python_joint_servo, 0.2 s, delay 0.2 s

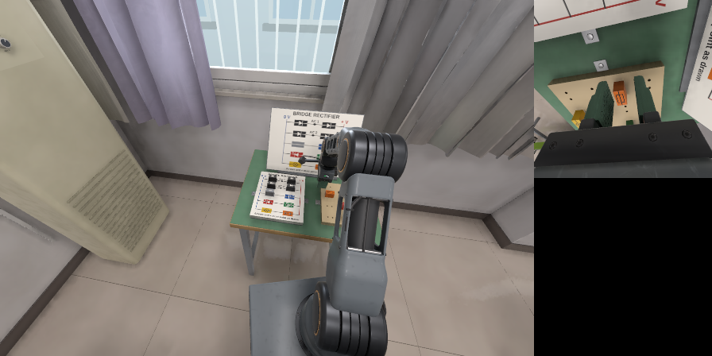R joints 15 38 92 0 50 -90, 543 -132 913, 0 0 -100, 96 -27 0, 30. Torso joints 501. Base. Camera 19 158 1529, 68 -7 -73, -10 -99 0
arm.servo_j([0.269, 0.659, 1.612, 0.005, 0.869, -1.567])
arm.gripper.move(0.030)
torso.move(0.501)
base.move(0.000, 0.000, 0.000)

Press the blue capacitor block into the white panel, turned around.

arm.servo_j([0.453, 0.748, 1.452, 0.005, 0.940, -1.751])
